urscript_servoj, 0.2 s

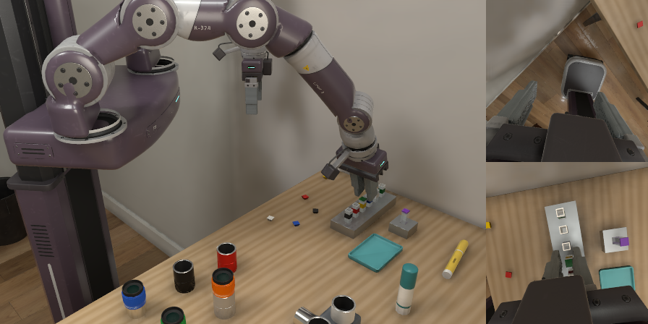R joints -13 57 25 58 28 28 -64, 592 -17 67, 20 27 -94, 80 -60 0, 21. L joints 5 7 28 127 0 18 -5, 317 213 183, 0 0 -100, 0 -100 0, 94. Torso joints 762. Camera 450 -922 615, -13 87 -47, 99 13 -2
servoj([-0.2257, 0.9913, 0.4281, 1.0164, 0.4823, 0.4833, -1.1118]) # right
rq_move(199) # right
servoj([0.0948, 0.1199, 0.4890, 2.2133, 0.0004, 0.3196, -0.0952]) # left
rq_move(0) # left
set_torso([0.762])

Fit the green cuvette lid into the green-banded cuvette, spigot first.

servoj([-0.2264, 0.9937, 0.4281, 1.0154, 0.4818, 0.4829, -1.1108]) # right
rq_move(210) # right
